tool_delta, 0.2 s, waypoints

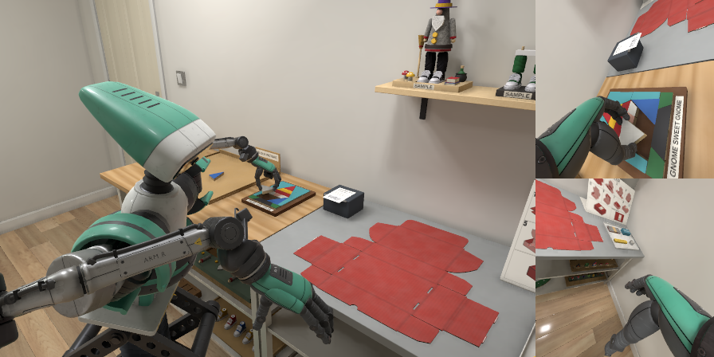R 23 499 514, 0 100 0, 100 0 -8, 96, tips 15 -12 123, 21 106 124, 4 106 125, -13 107 122, -28 104 102. L -25 664 1467, 0 100 2, -100 0 1, 42, tips 15 -19 124, 25 -76 126, 5 -76 125, -10 -42 56, -22 -42 51. Base. Camera 725, -1 39 92, 100 3 0

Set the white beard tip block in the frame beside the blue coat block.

R500500500 L517482506501500526485t501489498i499506499m500505499r501501500l500500500 B500500500
